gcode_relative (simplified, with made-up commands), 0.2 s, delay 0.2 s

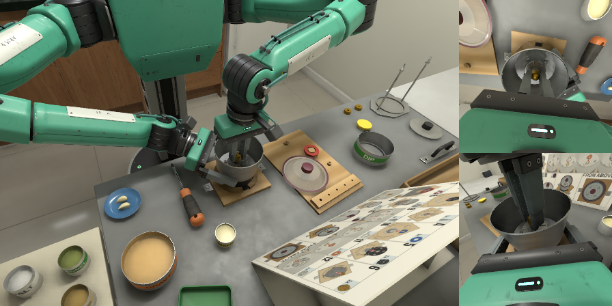R 559 2 55, 63 73 -26, 76 -65 0, 106. L 558 1 91, 0 0 -100, -1 -100 0, 18. Base. Camera 906 -230 550, -58 35 -74, 46 89 6

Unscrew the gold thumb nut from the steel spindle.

T1 G91 G1 X0.0 Y0.0 Z0.0 A0.0 B0.0 C0.0 S95.7
T2 G91 G1 X0.0 Y0.1 Z0.1 A0.0 B0.1 C13.8 S0.0
